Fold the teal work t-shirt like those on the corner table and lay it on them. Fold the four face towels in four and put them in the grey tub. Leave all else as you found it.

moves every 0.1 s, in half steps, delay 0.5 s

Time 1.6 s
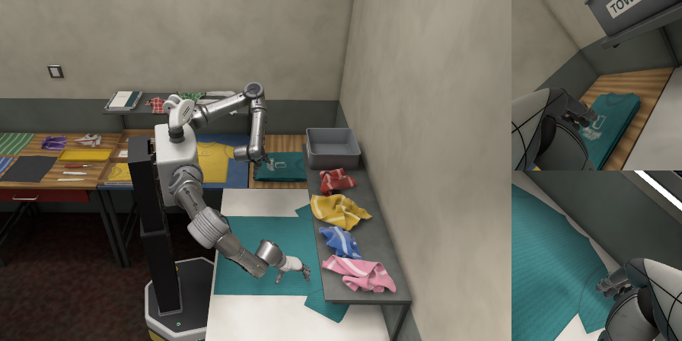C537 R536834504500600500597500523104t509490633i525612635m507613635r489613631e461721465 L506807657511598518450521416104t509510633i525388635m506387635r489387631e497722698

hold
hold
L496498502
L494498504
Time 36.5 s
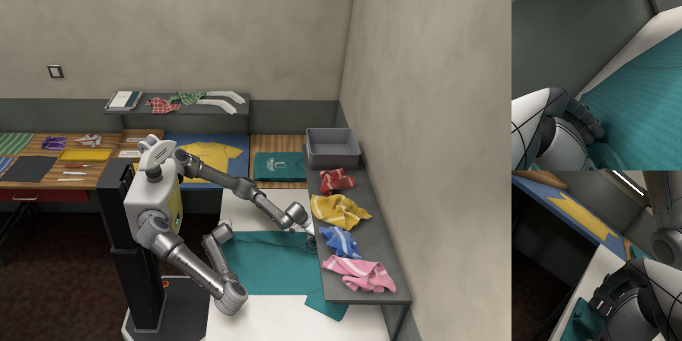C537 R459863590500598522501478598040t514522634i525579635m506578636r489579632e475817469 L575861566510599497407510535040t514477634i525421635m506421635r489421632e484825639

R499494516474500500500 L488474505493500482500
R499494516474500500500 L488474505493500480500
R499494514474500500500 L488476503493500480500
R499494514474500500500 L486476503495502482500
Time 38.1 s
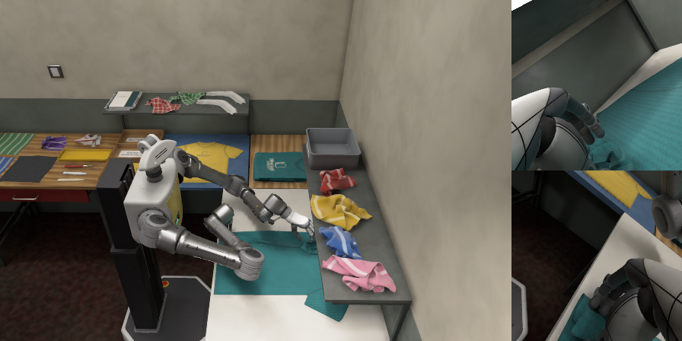C537 R460863590500599483502517599040t514522634i525579635m506578636r489579632e492799493 L558847571532594486414535537040t514477634i525421635m506421635r489421632e472835656

R500500470502500500500 L466480534505510510500e499468548
R500500470502500500500 L467480536505510510500
R500500468502500502500 L467478538505510510500
R498498468 L469478536505510510500
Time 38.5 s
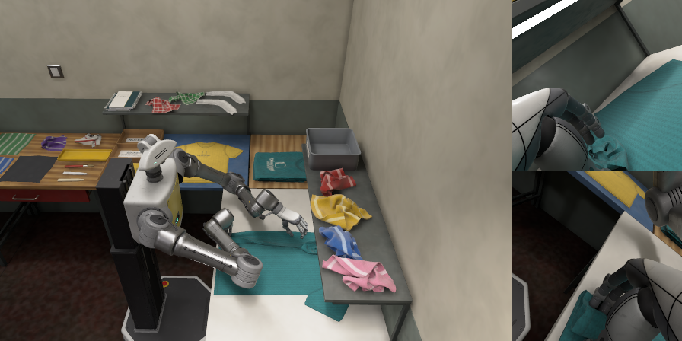C537 R460863583500599485502515599040t514523634i525579635m506578636r489579632e490799485 L547845575531594486415534541040t514477634i525421635m506421635r489421632e468837663

R498498468502500500500e492476467 L468478534505510510500
R500500470e515416483 L469478536505510510500
R500500468502500500500e522384502 L469478538505508510500
R500498470502500500500e514398503 L471482536505508508500
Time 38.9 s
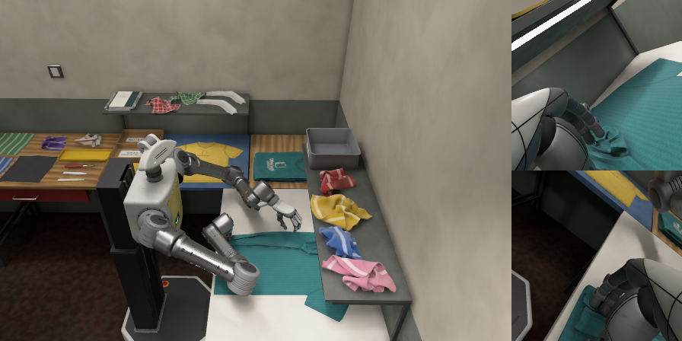C537 R460863577500599487502513599040t514523634i525579635m506579636r489579632e487799476 L540841583525596487416528547040t514477634i525421635m506421635r489421632e467831672

R499498480e506442504 L479488520504506506500
Re504474502 L490494505
R500500498
Rm501500499 L500498500500500500500
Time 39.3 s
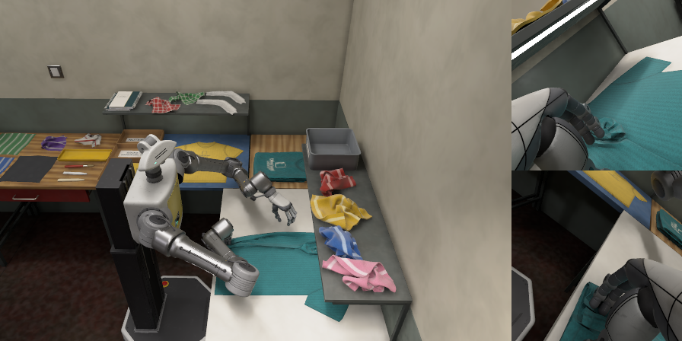C537 R460863570500599489502511599040t514523634i525579635m506579636r489579632e486791470 L533836591518598489419521554040t514477634i525421635m506421635r489421632e465825682

hold
L498498500
Re507476514
R498500504m499500501
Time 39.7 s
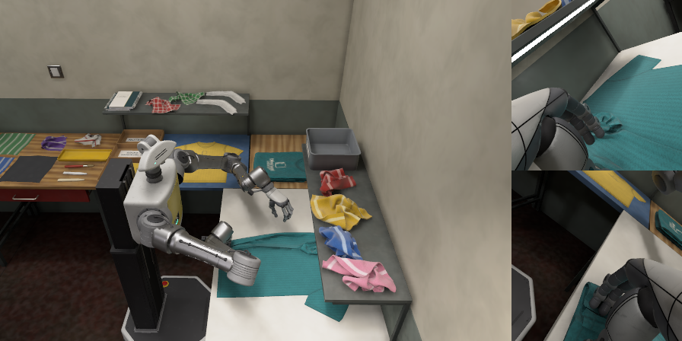C537 R460863567500599490502510599040t514523634i525579635m506579636r489579632e488778470 L530835594514599490420517557040t514477634i525421635m506421635r489421632e464821687

R497502514
R497502520498500500500
R498500522
R498500524
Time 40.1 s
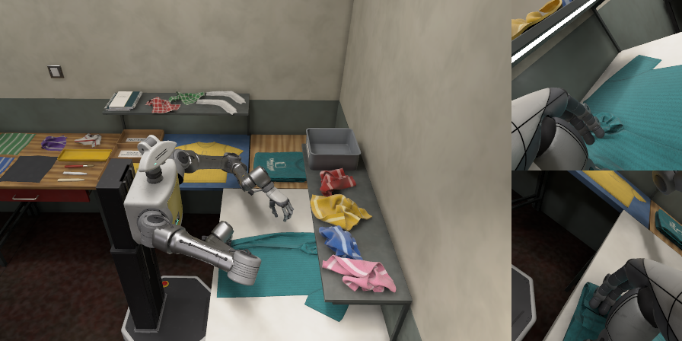C537 R460863567500599489502511599040t514522634i525579635m507579635r489579632e488777471 L530835595514598490420517557040t514477634i525421635m506421635r489421632e464821688

R498500524498500500500
R496498522
R498498522
R498498524498500500500
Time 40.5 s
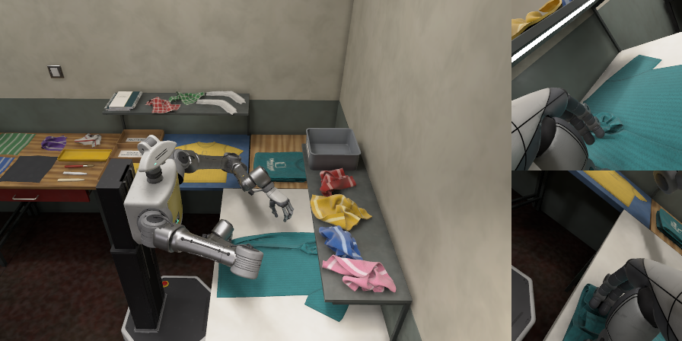C537 R460864570500599488502512599040t514522634i525579635m506579636r489579632e490775475 L530835595514599490420517557040t514477634i525421635m506421635r489421632e464821688

R498498524
R498498524
R498500522
R498500522498500498500
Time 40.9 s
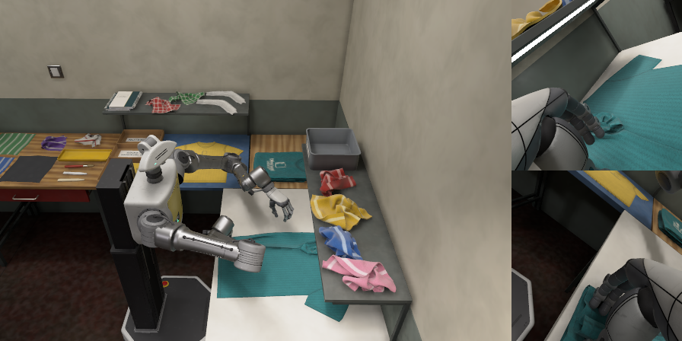C537 R460864575499599487502513599040t514522634i525579635m506579636r489579632e493775482 L530835595514599490420517557040t514477634i525421635m506421635r489421632e464821687

R496498522
R498498524
R498498524498500500500
R497498516
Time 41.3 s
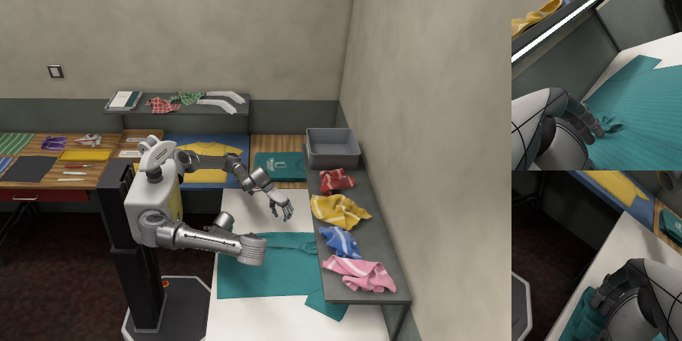C537 R460864581499599486501514599040t514522634i525579635m506579636r489579631e494775489 L530835595514599490420517557040t514477634i525421635m506421635r489421632e464821687

R496500506
Re502494504
hold
hold
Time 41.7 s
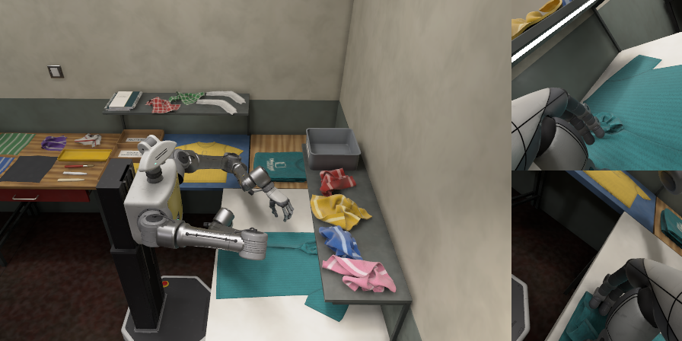C537 R460864586500599485502515599040t514522634i525578635m506579636r489579631e496775495 L530835595514599490420517557040t514477634i525421635m506421635r489421632e464821687

hold
hold
hold
R500500496
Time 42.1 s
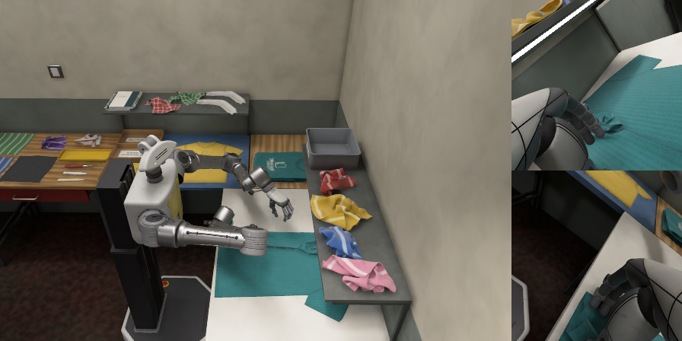C537 R460864588499599484501516599040t514522634i525578635m506579636r489579631e496774499 L530835595514599490420517557040t514477634i525421635m506421635r489421632e464821688

Ri501501500
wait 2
R498498504
R497498510
R497500512i499501500
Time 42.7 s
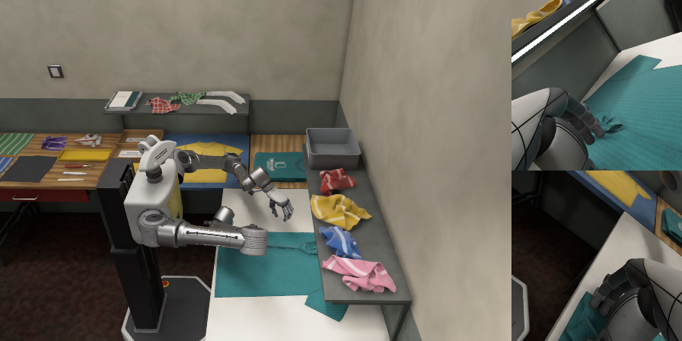C537 R460864588499599484501516599040t514522634i525578635m506579636r489579631e496774499 L530835595514598490420517557040t514477634i525421635m506421635r489421632e464821688

R497500512
R497498508
hold
hold
hold
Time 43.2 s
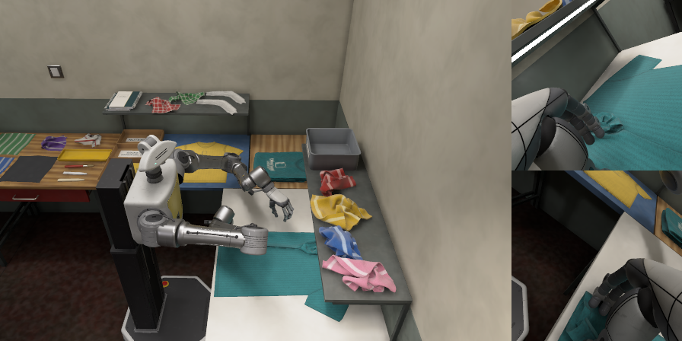C537 R460864589499599484502516599040t514522634i525579635m506579636r489579631e496774500 L530835595514599490420517557040t514477634i525421635m506421635r489421632e464821688

R501464492510504499500t500497500i500504501m500503500r500503500
R507430481520510499500
R523434458520520497500i500502500
R540454439514528497500
R549464430510532497500e469454406
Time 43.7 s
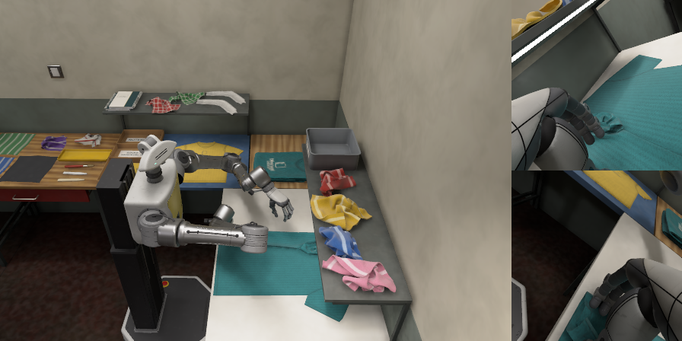C537 R460864591499599484502516599040t514522634i524579635m506578636r489579631e497774502 L530835595514598490420517557040t514477634i525421635m506421635r489421632e464821687

R551466428510532497500i500499500e467392436
R549466430510532497500e464374450
R547464430508532499500e456396451
R549466430508532499500e452424443
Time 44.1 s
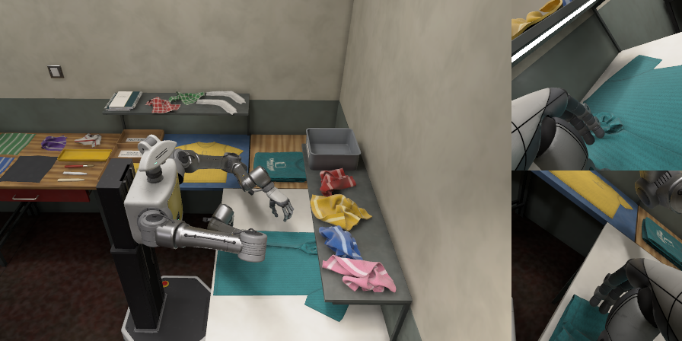C537 R462853587500600494510506599045t514520634i525582636m506581636r489582632e494773488 L530835595514598490420517557040t514477634i525421635m506421635r489421632e464821687

R551470432508532497500e452446439
R560482438506530498500e456472445
R568494443502528498500
R572498447500526498500
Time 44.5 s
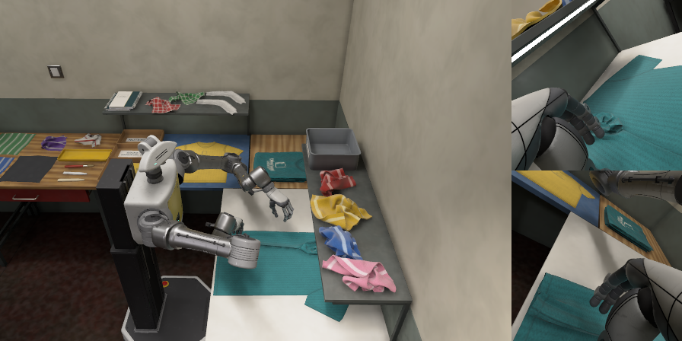C537 R473846572502600503533497594045t513520634i524581636m506581636r489582632e487756472 L530835595514598490420517557040t514477634i525421635m506421635r489421632e464821688

R573498449502526496500
R573498449502526496500
R573500449502526496500e482500479
R573500449502526496500e487500485
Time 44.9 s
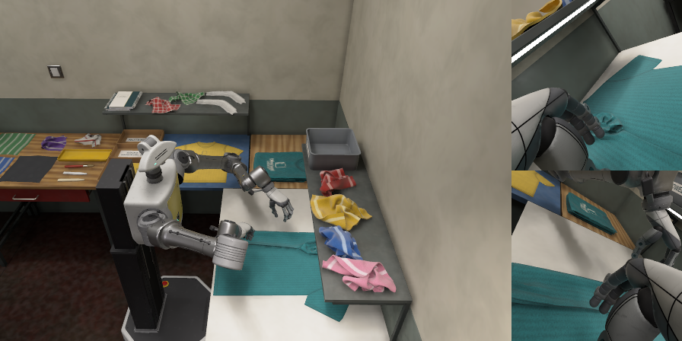C537 R485840558505600508554491584045t513520634i524581636m506581636r489582632e476745459 L530835594514598490420517557040t514477634i525421635m506421635r489421632e464821688

R571498449502526496500e487504485
R573498449502526496500e489508485
R573498449502526498500
R571498449500526496500
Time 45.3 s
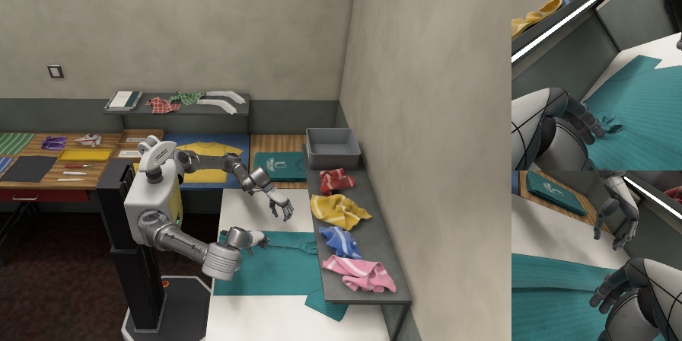C537 R501840546508599508569489571045t513520634i524581636m506581636r489582632e469745450 L530835594514599490420517557040t514477634i525421635m506421635r489421632e464821688

R571498449500528496500
R573498449502528496500
R567498453502524496500e506508504
R540498471500514496500e506504504
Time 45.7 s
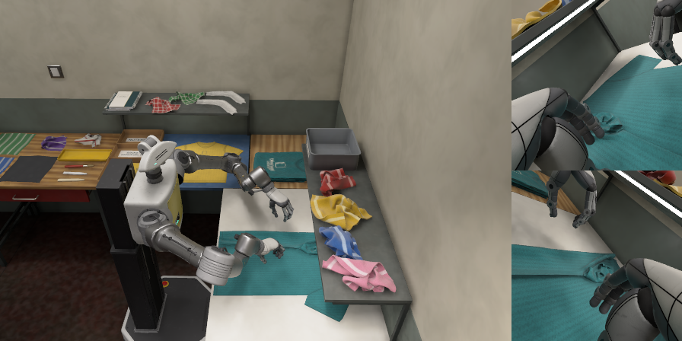C537 R517840535511599508581486556045t513520634i524581636m506581636r489582632e466745446 L530835594514599490420517557040t514477634i525421635m506421635r489421632e464821688

R513498491500506498500e506500506
R498498500e504502504
hold
R498498504t500502500i500497500m500498500r500498500 L492498497500502500500t500498500i500502500m500501500r500503500
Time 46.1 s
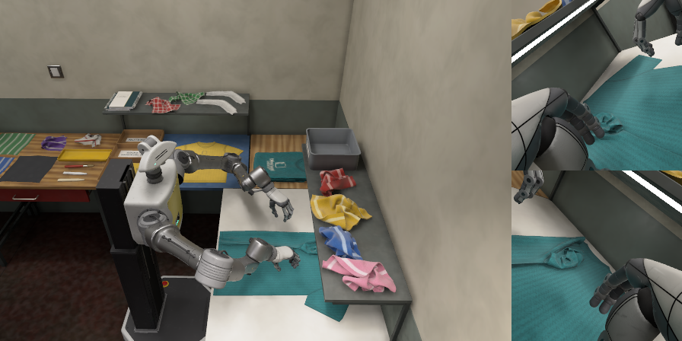C537 R533840523514599507591484539045t513520634i524581636m506581636r489582632e465747445 L530835594514599490420517557040t514477634i525421635m506421635r489421632e464821688

R507502518502496496500t500504499r500497500 L465498482500514500500t501495500i500505500m500504500r500505500
R516506533502492494500t501509499i500495499m500497499 L436498469502526502500
R519506541502492494500t500501500i500499500m500499500 L421498462502532502500t500499500i500501500m500499500
R519506543504492494500i500501500 L417498460502536502500t500494499i500503499m500501500
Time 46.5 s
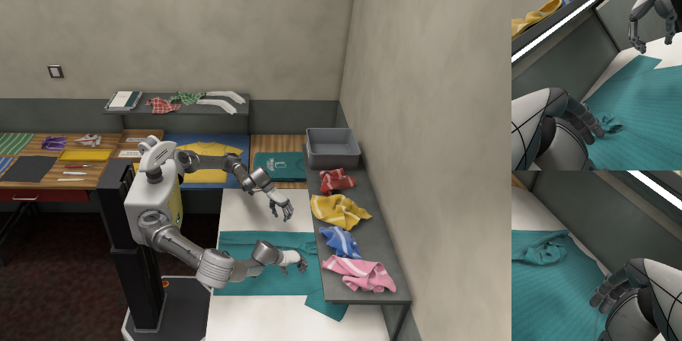C537 R539840519516599506593483532045t513520634i524581636m506581636r489582632e466747445 L530835594514599490420517557040t514477634i525421635m506421635r489421632e464821688

R519506541504492494500 L417498460500536504500t500499500i500501500
R521506541504492494500t500499500 L419498458500534504500t500499500i500501500m501500500
R519508541504492494500e526528522 L424502451502532504500t500495499i500503500m500501500
R521506541506492494500e524528522 L432506441504528504500t500502500i500499500
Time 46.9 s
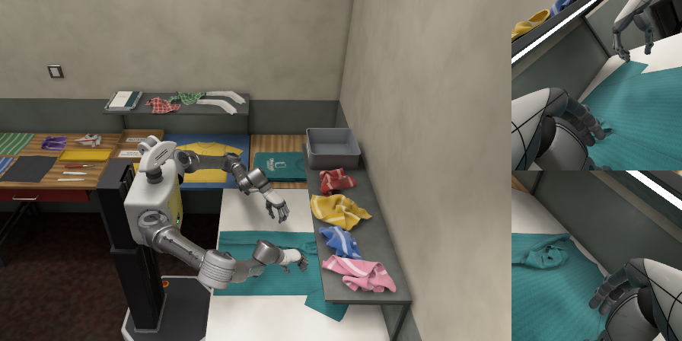C537 R541841523518598507592481535038t514524634i524578635m506579635r489579631e468749447 L523835591513599490426516565032t515473634i525426635m506424635r489425632e464821688

R521506541506492494500 L441508432504524502500m500502500
R521506539504492494500 L445510428504524502500
R519506539504492494500 L447510426504522502500
R519506541504492494500 L447512426504522502500
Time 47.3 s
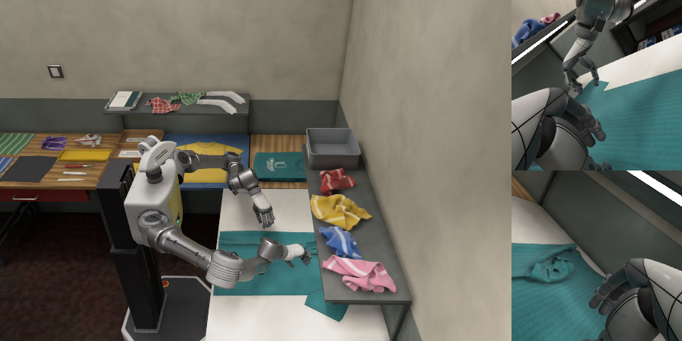C537 R546842532521597510589477540040t514523634i525579635m506579636r489579631e473755451 L505835582509599488444515582029t515471634i525427635m506425635r489426632e464820688

R521506541503492492500 L449512425506522504500
R519506541504492494500 L449512425506520504500
R519506541504490494500 L449512425504520502500
R519506541504490494500 L447512428504522502500
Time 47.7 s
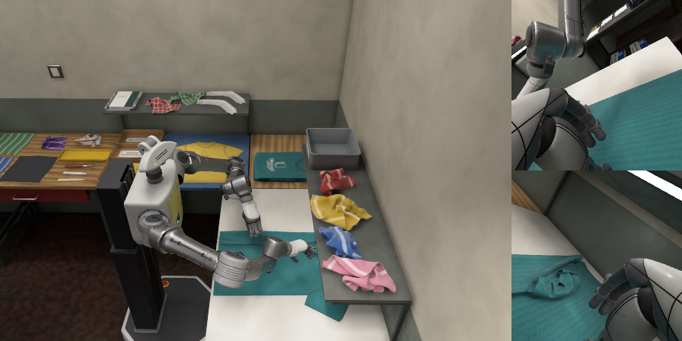C537 R551844540525596514585472544040t514523634i525579635m506579636r489579631e478760455 L492837569506599491461511591030t515472634i525426635m506426635r489426632e471822678

R519506543504492494500e518538527 L447512428504522502500
R521506541504492494500e516536529 L449512427504520502500
R521506541503492492500e514538529 L449512427504520502500
R517506539504494494500e510542523 L451510431502520502500
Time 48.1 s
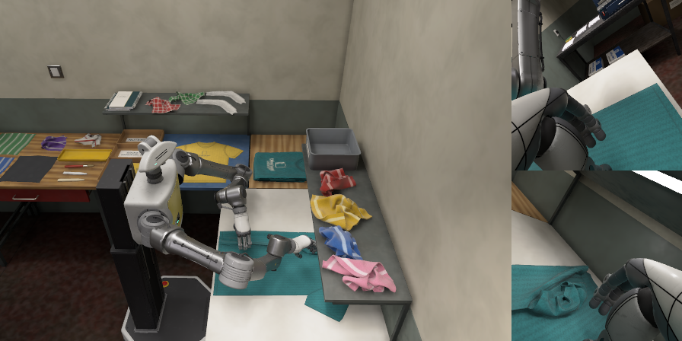C537 R556846549527594518581467549040t514523634i525579635m506579636r489579631e482767460 L481840553503600495476506597030t515472634i525426635m507426635r489426632e479824661

R510502525504496496500e505532514 L467504458500512500500
L487502487500504500500
hold
hold
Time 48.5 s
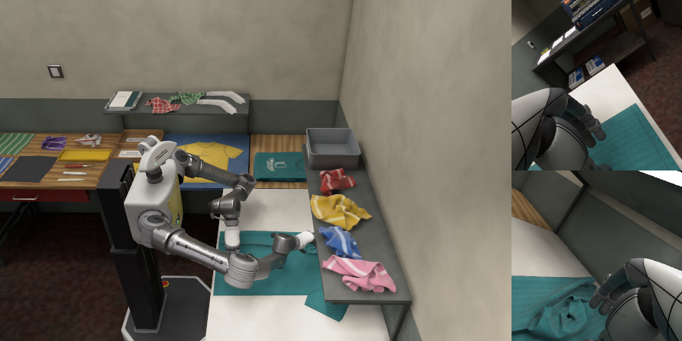C537 R562848558530593522576463554040t514523634i525579635m506579636r489579631e485774465 L470843537501600499491501600030t515472634i525426635m507426635r489426632e484825643

hold
L498498502
R498498502
R498496504
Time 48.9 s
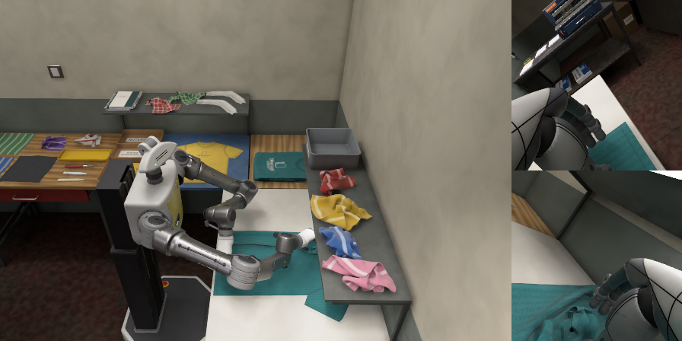C537 R565849563532591525573460555040t514523634i525579635m506579636r489579631e487779468 L463845527500600501501499600030t515472634i525426635m507426635r489426632e486825631

hold
hold
R496498502
hold
R505502512498498502500 Le494494506
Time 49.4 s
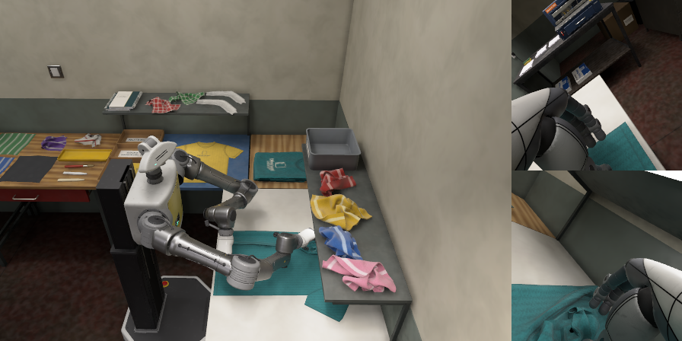C537 R564849563532591525573459555040t514523634i525579635m506579636r489579631e487779468 L463845527500600500501500600030t515472634i525426635m507426635r489426632e485825632

R520506529494498506500
R527510542491498511500
R529512546489496511500
R529512540489496511500
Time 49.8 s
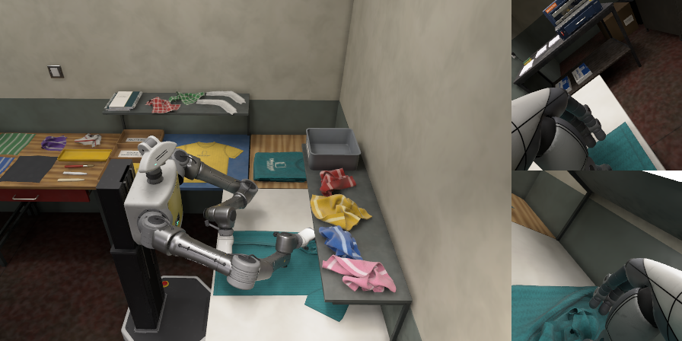C537 R564849564532591525573459555040t514523634i525579635m506579636r489579631e487779469 L463845527500600500501500600030t515472634i525426635m507426635r489426632e485825632

R522518532491498511500
R516528525489500511500
R507538518487500513500
R503532510491500511500
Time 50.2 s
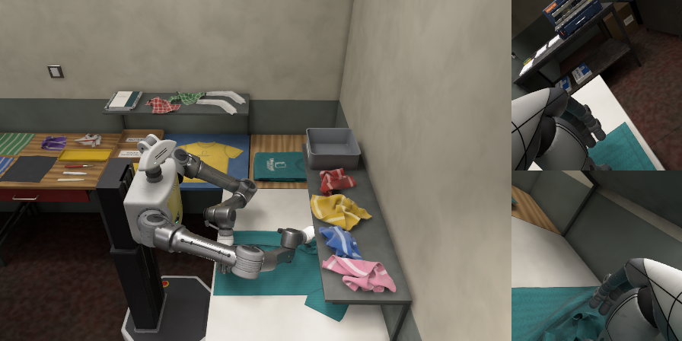C537 R569851570526594521574466558040t514523634i525579635m506579636r489579631e491776477 L463845528500600500501500600030t515472634i525426635m507426635r489426632e485824632

R500516502
hold
hold
R498496500498500500500
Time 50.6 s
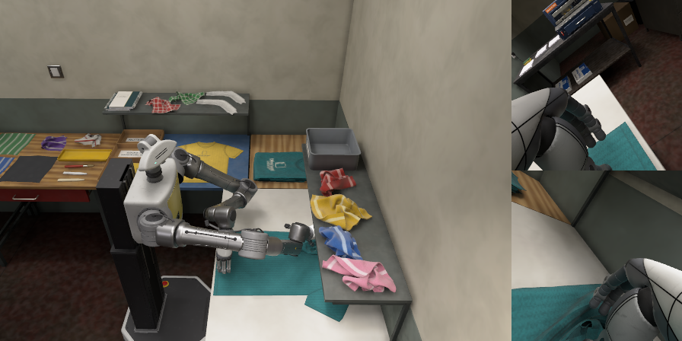C537 R573857576517598514575478562040t514523634i525579635m506579636r489579631e495771493 L463845527500600500501500600030t515472634i525426635m507426635r489426632e485824632

hold
hold
hold
hold
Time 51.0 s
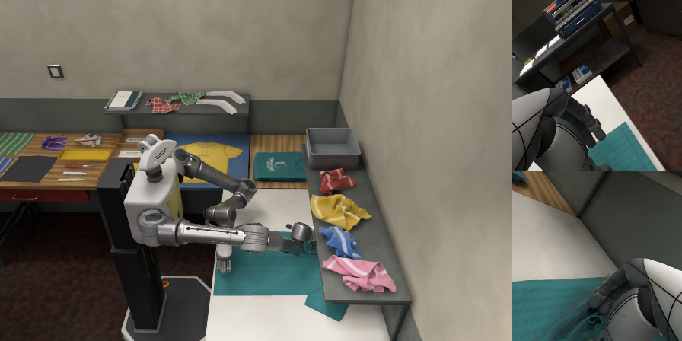C537 R574861576513598512576482562040t514523634i525579635m506579636r489579631e496771499 L463845528500600500501500600030t515472634i525426635m507426635r489426632e485824632

hold
R496498500
hold
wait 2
Rt500503500i500496500m500496500r500496500
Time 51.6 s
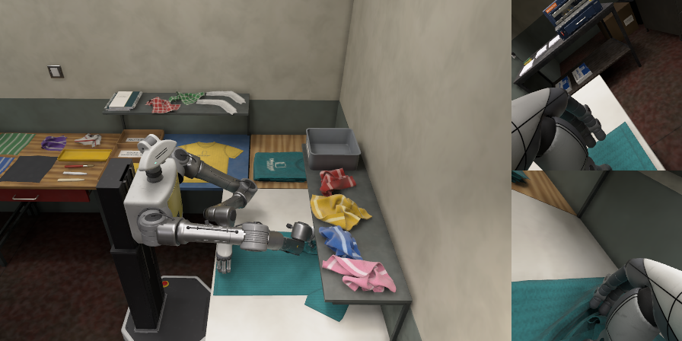C537 R574860576513599511576483563040t514523634i525579635m506579636r489579631e496770500 L463845528500600500501500600030t515472634i525426635m507426635r489426632e485824632

Rt501505500i500495500m500495500r500495500
Ri500495500m500494500r500495500
Rt501504500i500495500m500494500r500495500
Rt501503500i500495500m500494500r500495500
Rt501503500i500495500m500494500r500495500
Rt501503500i500495500m500494500r500495500
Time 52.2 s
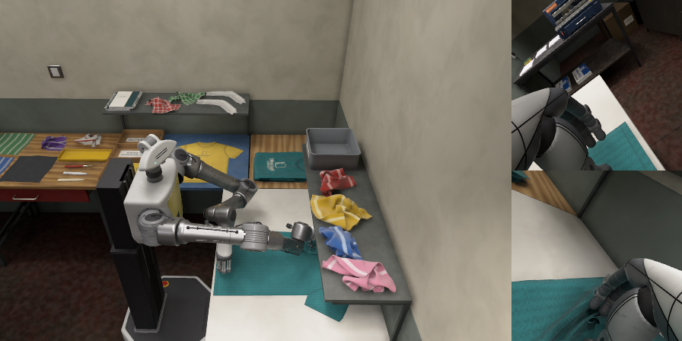C537 R574860576513599511576483563036t514524634i524576635m506577636r489577632e496770500 L463845528500600500501500600030t515472634i525426635m507426635r489426632e485824632

Rt501504501i500495500m500494500r500494500
Ri500495500m500494500r500494500
Rt501504500i500495500m500494500r500494500
Rt501506500i500494500m500494500r500494500
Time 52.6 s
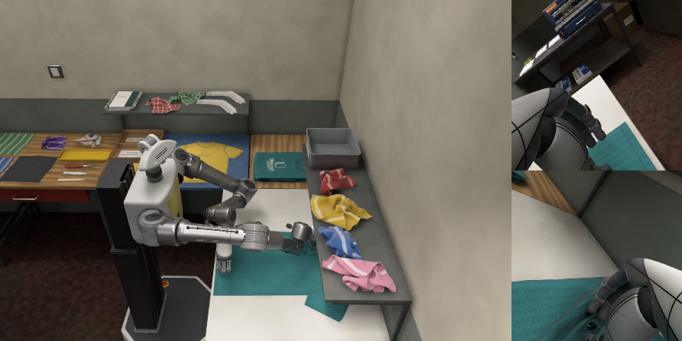C537 R574860576513599511576483563024t515529634i524570635m506569636r489570632e496770500 L463845528500600500501500600030t515472634i525426635m507426635r489426632e485824632

Rt501506500i500494500m500494500r500494500
Rt501506500i500494500m500494500r500494500
Rt501506499i500494499m500494499r500494500
Rt501506500i500494499r500495500
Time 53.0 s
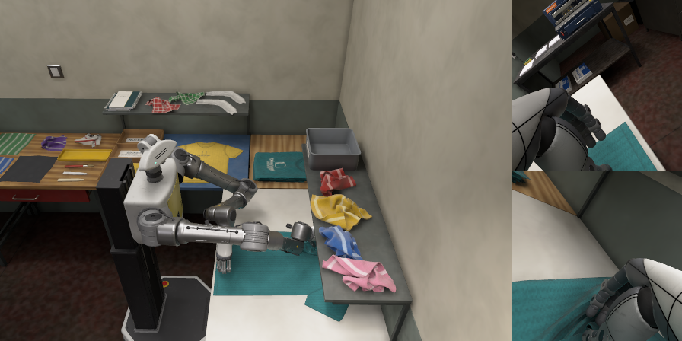C537 R574860576513599511576483563013t516533635i525564636m506561636r489563632e496770500 L463845528500600500501500600030t515472634i525426635m507426635r489426632e485824632

hold
Rt501507499i500497499
Rt501508499i500499500m500498499
Rt502516494i498493497m500494497
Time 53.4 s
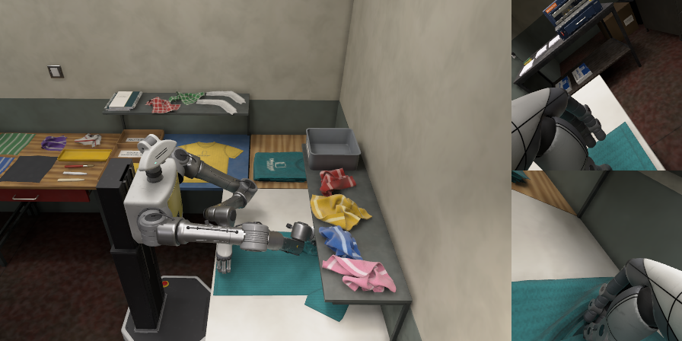C537 R574860576513599511576483563000t517540635i525556636m506554636r489555632e496770500 L463845528500600500501500600030t515472634i525426635m507426635r489426632e485824632

Rt503527488i496486494m499490495
Rt505536482i494481491m499487493
Rt505536483i494483492
Rt504533484
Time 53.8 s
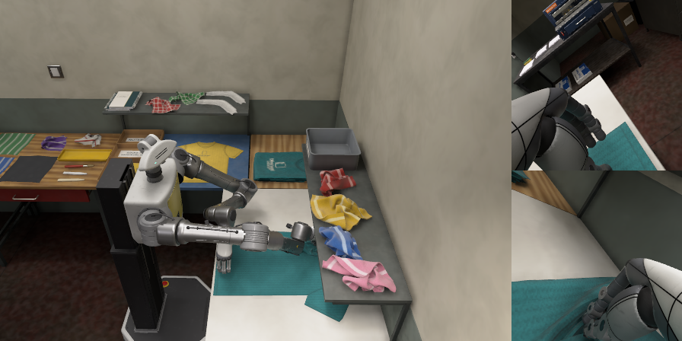C537 R574860576513599511576483563000t517542636i525553635m506554637r489551632e496770500 L463845528500600500501500600030t515472634i525426635m507426635r489426632e485824632

Rt504532484
Rt504532484
Rt504531484
Rt504531484m499495497
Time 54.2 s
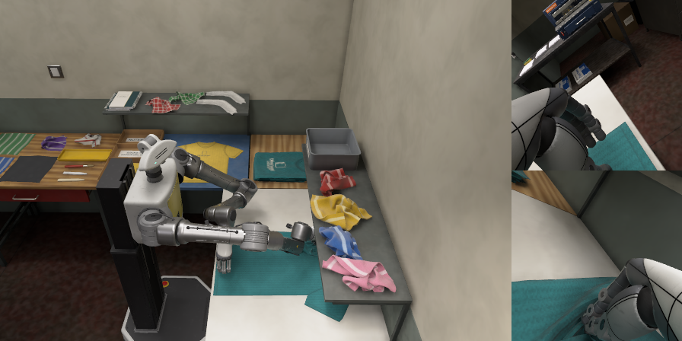C537 R574860576513599511576483563000t518547634i526552635m506546633r489551632e496770500 L463845528500600500501500600030t515472634i525426635m507426635r489426632e485824632

R498492494504500494500t504531484
R497476484513500485500t504531484
R498464474519500481500t504531484
R502462468519500479500t504531484
R505470464517498481500t504531484
R507484459513498487500t504531484
R509496455509498489500t500498500i498501500m500508502r500504500
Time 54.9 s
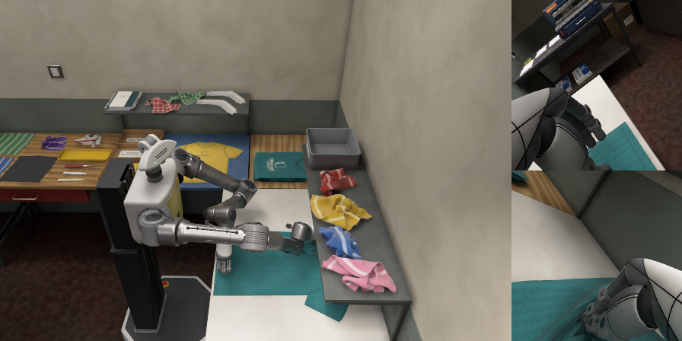C537 R574860576514598512576481562000t518548634i527553635m507546633r489551632e496771498 L463845528500600500501500600030t515472634i525426635m507426635r489426632e485824632

R511500453507496491500i498502500
R511502453507496491500
R511504455508496493500t501515495i497490496m500502501
R511512457506496494500t502517493i497488495m500501500
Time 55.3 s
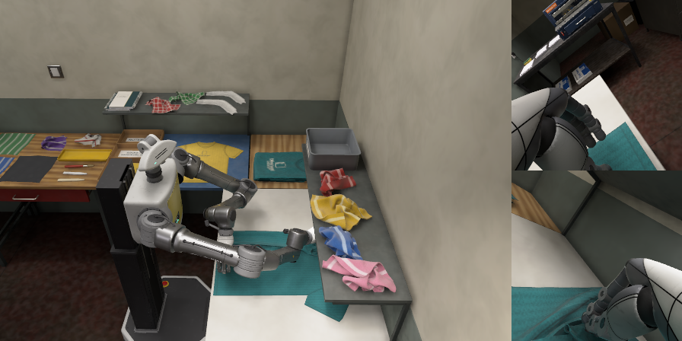C537 R575853570528593523572463559000t518548634i527553635m507546633r489551632e491783480 L463845527500600500501500600030t515472634i525426635m507426635r489426632e485824632

R511518461504496494500t501506498i499493498m499504502
R511524463504496496500t500498500i500497499m500505503
R512526465506496496500m500505503
R512526465506496496500
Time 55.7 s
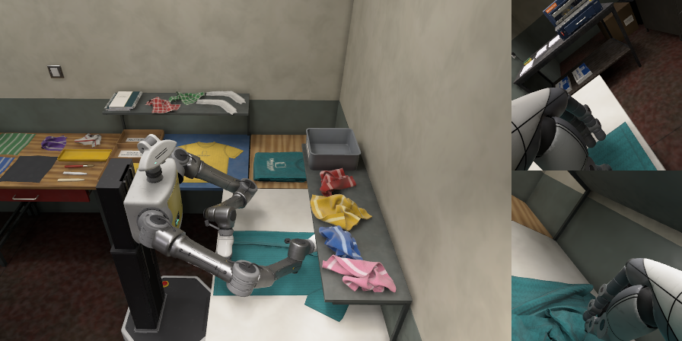C537 R577852561534589529568455559000t518547634i525557636m506549633r489555632e486794471 L463845527500600500501500600030t515472634i525426635m507426635r489426632e485824632

R511524463504496496500t500500499i499496499m500504502
R508518473t500501499
R503508488502500498500
hold
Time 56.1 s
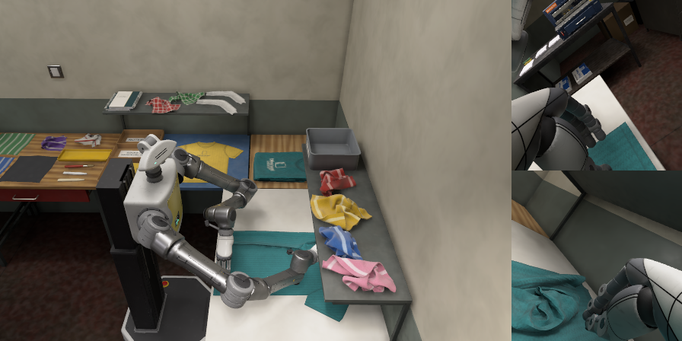C537 R580856552536587533564451559000t518549633i526558637m506550633r489555632e480805467 L463845527500600500501500600030t515472634i525426635m507426635r489426632e485824632

hold
Rm499504502
Ri499497499
hold
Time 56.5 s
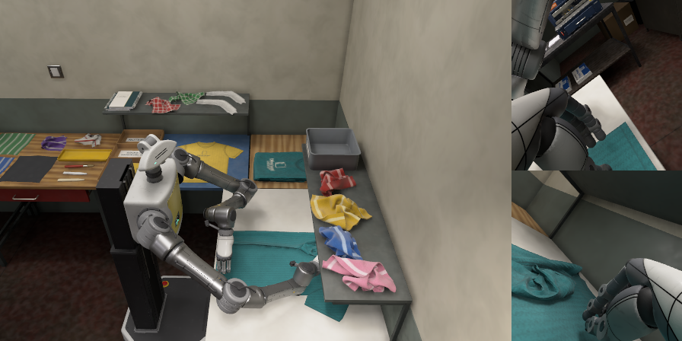C537 R583862544537585537561448559000t518548633i526557636m506551633r489555632e477814468 L463845527500600500501500600030t515472634i525426635m507426635r489426632e485824632

R498496504t500501499m500502501
hold
Rm501500500
hold
